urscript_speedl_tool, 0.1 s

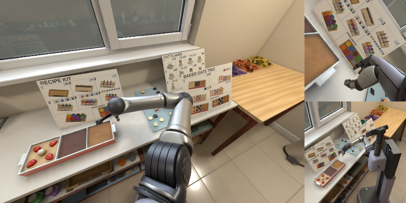R -202 474 348, -2 100 0, -47 -1 88, 22, tips 13 16 105, 12 63 105, 5 37 62, -8 34 55. Base. Head -67 45. Camera 573, 0 71 70, 100 0 0

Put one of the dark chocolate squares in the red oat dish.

speedl(in_tool([-0.212, 0.099, -0.002, 0.02, 0.02, 0.53]), a=5)
rq_move(186)
set_thumb([0.000, 0.000, 0.000])
set_index([0.000, 0.000, 0.000])
set_middle([0.000, 0.000, 0.000])
set_ring([0.000, 0.000, 0.000])
set_base([0.000, 0.000, 0.00])
set_head([0.00, 0.00])
